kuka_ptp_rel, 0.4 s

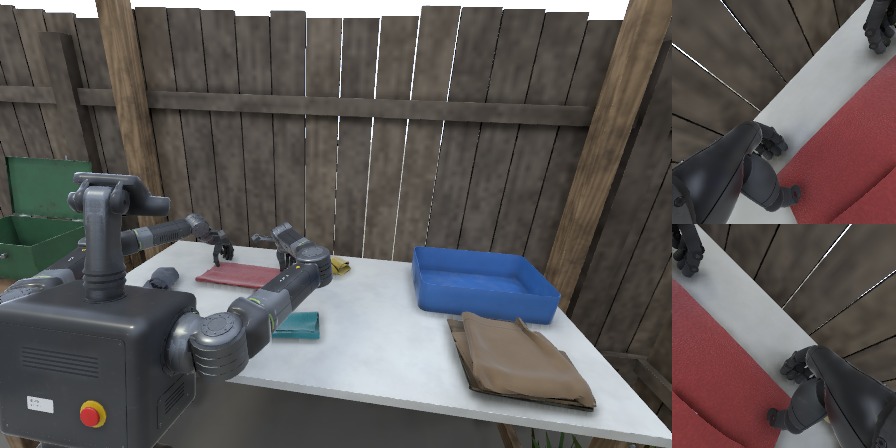R joints 107 24 -99 63 76 -54 35, 733 -139 16, 0 0 -100, 98 17 0, 52, tips 14 13 125, 21 81 125, 4 80 126, -12 81 122, -27 83 109. L joints 102 22 -88 58 73 -57 26, 741 128 16, 0 0 -100, -97 24 0, 53, tips 14 -13 124, 21 -80 125, 4 -80 125, -13 -81 121, -27 -83 109. Torso joints 145. Base. Camera -361 -491 641, 93 12 -35, 14 -99 4

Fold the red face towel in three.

R: PTP_REL {A1 0.78, A2 0.24, A3 -1.59, A4 0.71, A5 0.79, A6 0.71, A7 0.66}
R: GRIP(41.9)
R: SET_thumb({thumb_x 0.6, thumb_y 5.5, thumb_z 0.3})
R: SET_index({index_x 0.0, index_y -4.9, index_z 0.0})
R: SET_middle({middle_x 0.1, middle_y -6.7, middle_z 0.1})
R: SET_ring({ring_x -0.1, ring_y -4.4, ring_z 0.5})
R: SET_little({little_x -0.1, little_y -6.1, little_z 0.0})
L: PTP_REL {A1 -0.04, A2 0.64, A3 -0.10, A4 1.19, A5 -0.30, A6 -0.08, A7 0.66}
L: GRIP(42.8)
L: SET_thumb({thumb_x 0.0, thumb_y -4.0, thumb_z -0.5})
L: SET_index({index_x 0.0, index_y 5.3, index_z 0.3})
L: SET_middle({middle_x -0.2, middle_y 5.2, middle_z 0.6})
L: SET_ring({ring_x 0.0, ring_y 5.0, ring_z 0.0})
L: SET_little({little_x 0.2, little_y 4.4, little_z -0.3})
